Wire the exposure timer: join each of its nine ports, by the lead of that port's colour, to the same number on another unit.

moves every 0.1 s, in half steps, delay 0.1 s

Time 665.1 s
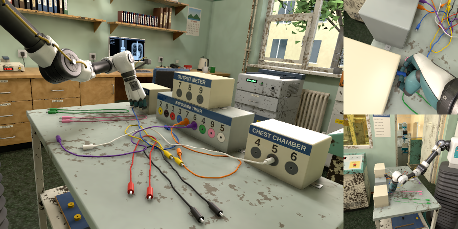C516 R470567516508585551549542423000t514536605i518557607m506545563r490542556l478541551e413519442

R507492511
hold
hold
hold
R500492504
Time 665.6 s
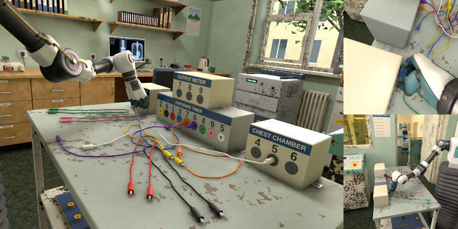C516 R471567516508585551548542423000t514536605i519557607m506545563r490543556l478542551e413519443

R492492499
R492492499
hold
hold
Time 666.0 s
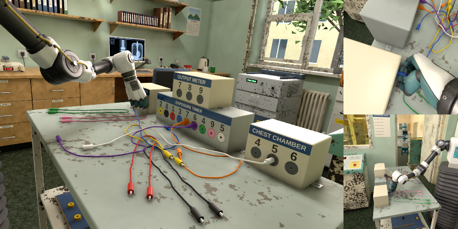C516 R471567516509585552549542423000t516536606i519557608m506545563r490543556l478542551e413520441

hold
R496494498
hold
hold
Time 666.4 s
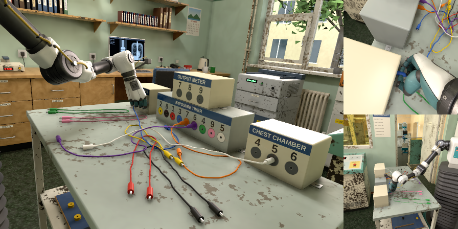C516 R471567516508585552549542423000t516535606i519557608m506545563r490543556l478542551e413520441

hold
Rt503520487i504480486
Rt501509495i501491495
Rt500499500i500500501
Rt500497500i500502500
Rt500495500i500504499
Rt500493500i499507499m500499504r500500503l500499503
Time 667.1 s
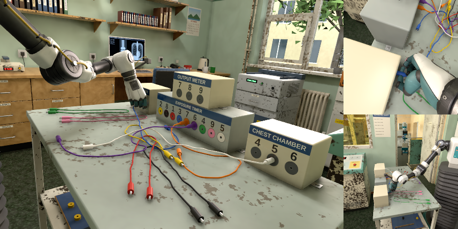C516 R471566516508585552549542424003t516534606i518559609m506545563r490543556l478542551e413520441

Rt501496500i499507499m500499506r500499504
Ri499504500m500500506r500498507l501498506
Ri500501500m500500506l501499503
Ri500499500m500500506r500500503
